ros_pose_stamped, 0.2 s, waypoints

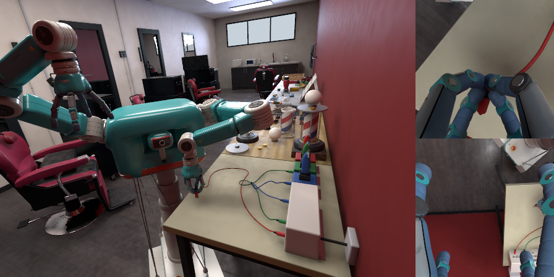R 365 -205 438, 0 0 -100, 0 100 0, 126, tips 0 -73 123, 72 0 123, 0 72 123, -72 0 123. L 290 96 57, 3 1 -100, -74 68 -2, 1, tips 0 7 121, 8 0 122, 0 -8 122, -15 0 122. Base. Camera 1017 -28 574, -90 25 -37, 30 95 -9
right_pose: {position: {x: 0.3652, y: -0.2051, z: 0.4384}, orientation: {x: 0.001, y: -1.000, z: 0.001, w: 0.002}}
right_gripper: {position: 0.1261}
right_thumb: {thumb_x: 0.0000, thumb_y: -0.0725, thumb_z: 0.1232}
right_index: {index_x: 0.0724, index_y: 0.0000, index_z: 0.1233}
right_middle: {middle_x: 0.0000, middle_y: 0.0724, middle_z: 0.1233}
right_ring: {ring_x: -0.0724, ring_y: 0.0000, ring_z: 0.1233}
left_pose: {position: {x: 0.2903, y: 0.0956, z: 0.0574}, orientation: {x: -0.401, y: 0.916, z: -0.003, w: 0.014}}
left_gripper: {position: 0.0012}
left_thumb: {thumb_x: 0.0000, thumb_y: 0.0070, thumb_z: 0.1215}
left_index: {index_x: 0.0076, index_y: 0.0000, index_z: 0.1217}
left_middle: {middle_x: 0.0000, middle_y: -0.0076, middle_z: 0.1219}
left_ring: {ring_x: -0.0147, ring_y: 0.0000, ring_z: 0.1219}
base: {forward: 0.0000, left: 0.0000, turn_left: 0.000}

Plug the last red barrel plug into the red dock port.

right_pose: {position: {x: 0.3652, y: -0.2050, z: 0.4384}, orientation: {x: 0.001, y: -1.000, z: 0.001, w: 0.002}}
left_pose: {position: {x: 0.2908, y: 0.0970, z: 0.0581}, orientation: {x: -0.401, y: 0.916, z: -0.003, w: 0.014}}
left_gripper: {position: 0.0000}
left_thumb: {thumb_x: 0.0000, thumb_y: 0.0053, thumb_z: 0.1206}
left_index: {index_x: 0.0035, index_y: 0.0000, index_z: 0.1196}
left_middle: {middle_x: 0.0000, middle_y: -0.0032, middle_z: 0.1191}
left_ring: {ring_x: -0.0094, ring_y: 0.0000, ring_z: 0.1196}
base: {forward: 0.0002, left: 0.0000, turn_left: 0.000}
